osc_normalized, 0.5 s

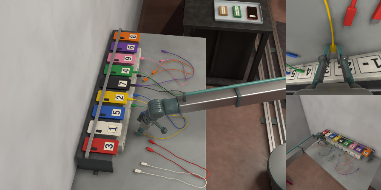R 1031 224 19, 33 -11 -94, 30 95 0, 15. Base. Camera 903 1226 1434, 8 -66 -75, -99 -11 0

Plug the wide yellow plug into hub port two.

[0.085, -0.003, 0.141, -0.001, 0.000, 0.373, 1.00, 0.000, 0.000, 0.000]
